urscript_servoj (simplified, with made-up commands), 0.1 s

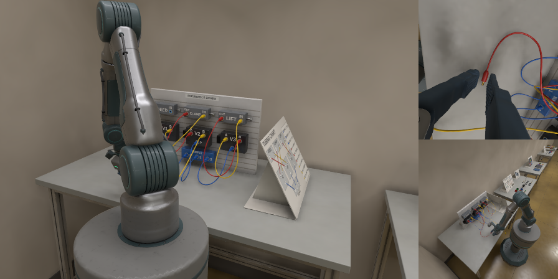R joints -57 26 137 -82 22 -132, 336 299 57, 43 -2 -90, 90 -4 43, 19. Torso joints 154. Base. Camera -542 -455 593, 85 43 -31, 46 -89 3
servoj([-0.9942, 0.4517, 2.3920, -1.4326, 0.3874, -2.3023])
rq_move(200)
set_torso([0.154])
set_base([0.000, 0.000, 0.0000])

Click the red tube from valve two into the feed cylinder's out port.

servoj([-0.9788, 0.4830, 2.3846, -1.5036, 0.3810, -2.2414])
